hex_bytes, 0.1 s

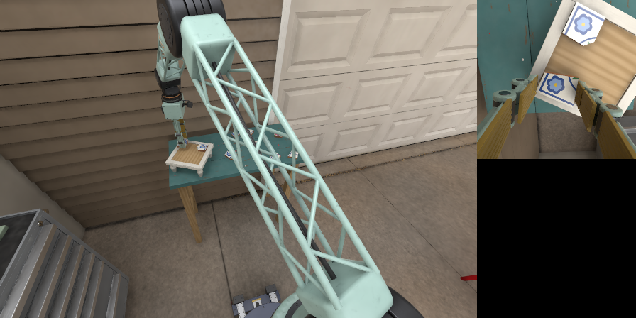R -305 669 850, 0 100 0, 9 0 -100, 64. Camera 800, 0 69 72, 100 0 0

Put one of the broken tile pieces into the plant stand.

800800800800800800B1F
